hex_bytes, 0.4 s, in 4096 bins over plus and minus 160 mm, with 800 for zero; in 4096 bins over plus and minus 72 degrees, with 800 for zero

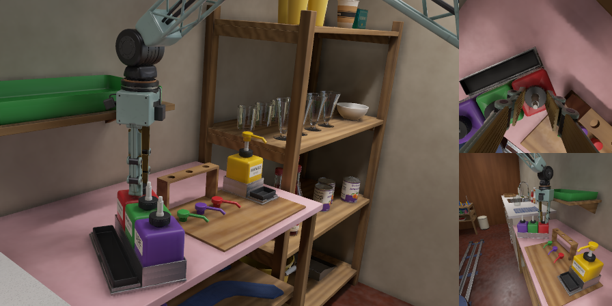R -202 420 1077, 0 100 0, 9 0 100, 44. Base. Camera 580, 2 29 96, 100 -7 0

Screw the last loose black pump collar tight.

7F97F88067F88028BACC9800800800
